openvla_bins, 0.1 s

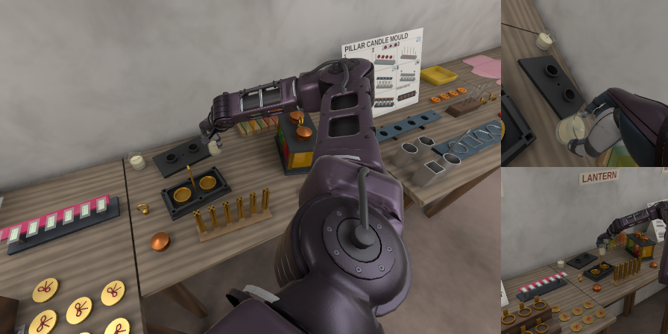R -119 -81 708, 9 55 83, -72 -54 44, 26, tips 12 12 104, 13 63 105, 5 38 53, -8 34 48, -18 34 43. Base. Head -56 50. Camera 586, 0 -64 -77

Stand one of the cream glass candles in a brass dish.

125 143 118 128 128 128 33 128 128 128 128 128 128 128 128 128 128 128 128 128 128 128 128 128 128 128 128
